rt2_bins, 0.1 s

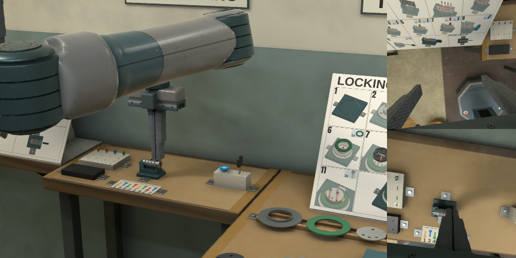R 699 -155 56, -2 0 -100, -9 -100 0, 1. L 613 271 306, 0 0 -100, 0 -100 0, 128. Camera -635 -754 590, 89 34 -31, 35 -94 -2

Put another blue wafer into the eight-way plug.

0 128 128 128 128 128 128 255 128 128 128 128 128 128 0
